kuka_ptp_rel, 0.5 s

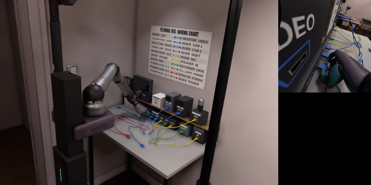R joints -36 81 -14 57 -37 53 156, 667 168 20, 39 0 -92, -1 -100 0, 6, tips 21 32 107, 18 62 108, 6 45 63, -10 42 56, -21 39 54. Torso joints 785. Base. Camera -591 -1021 858, 66 67 -34, 72 -69 5

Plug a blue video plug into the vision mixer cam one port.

PTP_REL {A1 0.01, A2 0.62, A3 -0.28, A4 -1.35, A5 0.16, A6 0.66, A7 0.36}
GRIP(0.0)
